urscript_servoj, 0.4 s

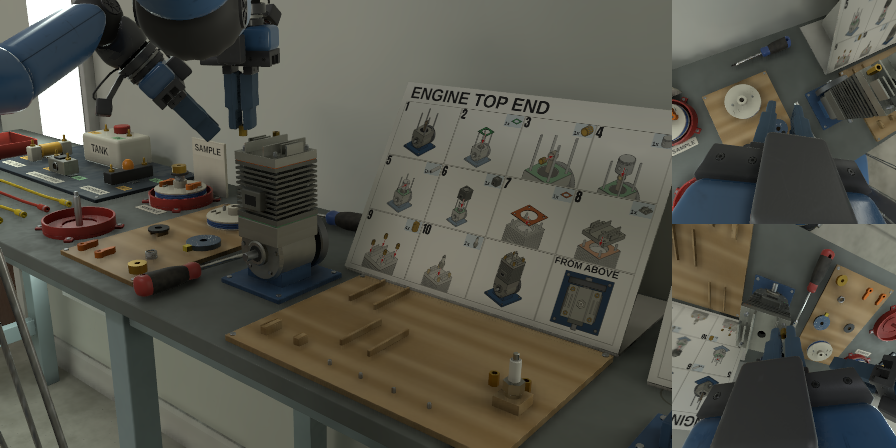R joints -40 38 70 0 -108 -169, 515 147 230, 0 0 -100, -48 88 0, 9. L joints 24 10 96 36 -84 -57, 578 295 189, 54 -40 -74, -60 -80 0, 24. Torso joints 798. Base. Camera -175 -603 415, 72 61 -31, 65 -76 0
servoj([-0.6934, 0.6607, 1.2256, 0.0040, -1.8841, -2.9447]) # right
rq_move(231) # right
servoj([0.4187, 0.1719, 1.6817, 0.6254, -1.4617, -1.0029]) # left
rq_move(191) # left
set_torso([0.798])
set_base([0.000, 0.000, 0.0000])

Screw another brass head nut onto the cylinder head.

servoj([-0.6927, 0.6574, 1.2064, 0.0021, -1.8635, -2.9405]) # right
rq_move(255) # right
set_base([0.000, 0.000, -0.0001])
